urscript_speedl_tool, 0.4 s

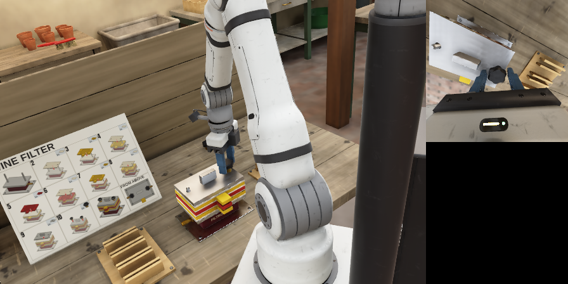R -45 623 899, 0 100 -1, 44 1 90, 47. Base. Camera 771, -7 52 85, 99 14 0

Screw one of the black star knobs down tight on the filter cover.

speedl(in_tool([0.000, 0.000, 0.000, 0.00, 0.00, 0.00]), a=5)
rq_move(191)
set_base([0.000, 0.000, 0.000])
